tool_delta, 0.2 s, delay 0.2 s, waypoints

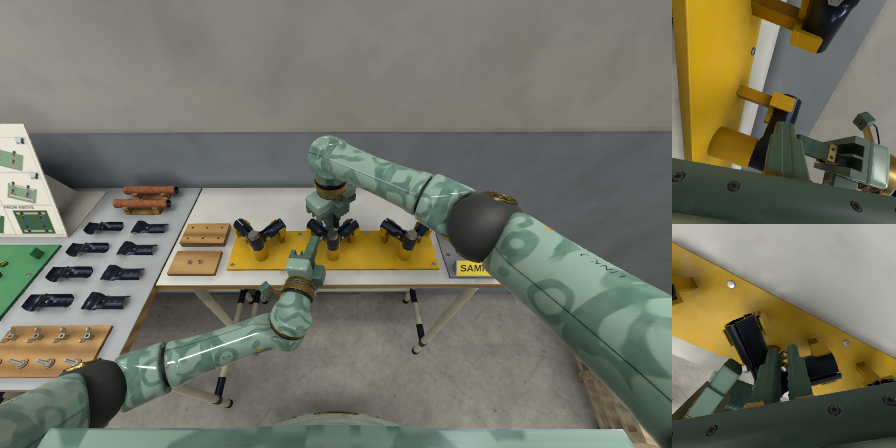R -9 501 415, 1 100 1, 76 -2 65, 9. L -53 508 369, 18 8 98, -10 -99 10, 0. Base. Head 0 50. Camera 586, 0 77 64, 100 0 0

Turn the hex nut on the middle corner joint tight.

R500495500502500501491 L501489502500500500500 B500500500
